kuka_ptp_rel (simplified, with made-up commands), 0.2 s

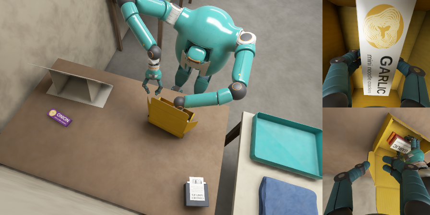R joints 129 65 -113 118 89 -48 -37, 494 -124 224, 37 17 -91, -45 89 -2, 29, tips 0 -23 145, 12 22 146, -12 23 147. L joints 95 34 -94 81 91 -67 -115, 501 49 21, 0 -1 -100, 100 -1 0, 50, tips 0 38 145, 12 -30 147, -12 -30 147. Torso joints 464. Base. Camera 1024 154 1146, -44 -18 -88, -46 89 5

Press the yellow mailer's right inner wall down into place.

R: PTP_REL {A1 -0.22, A2 0.92, A3 2.16, A4 -4.85, A5 7.89, A6 -1.82, A7 -13.58}
L: PTP_REL {A1 0.02, A2 -1.91, A3 0.08, A4 -1.70, A5 0.20, A6 -0.17, A7 0.15}
L: GRIP(35.4)
